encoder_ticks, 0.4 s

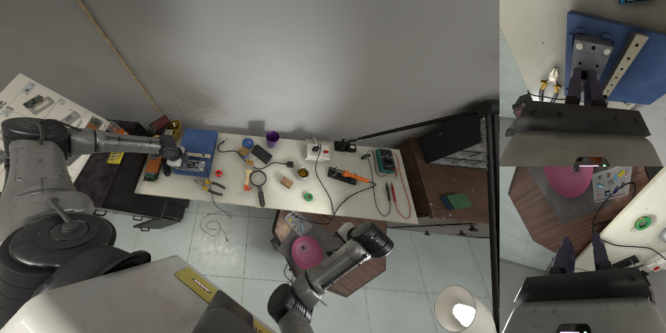R joints 3 -9 15 114 -10 -115 2, 384 -276 169, 0 0 -100, 34 94 0, 30. L joints 33 76 -83 100 64 -46 -31, 310 492 94, 0 0 -100, 90 43 0, 10. Torso joints 494. Base. Head 32 68. Camera 208 30 867, 32 20 -93, 53 -85 0
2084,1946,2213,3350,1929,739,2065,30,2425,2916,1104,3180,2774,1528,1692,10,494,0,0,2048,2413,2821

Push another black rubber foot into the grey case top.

2084,1946,2213,3350,1928,739,2065,30,2411,2923,1098,3176,2772,1548,1687,0,494,0,0,2048,2411,2820
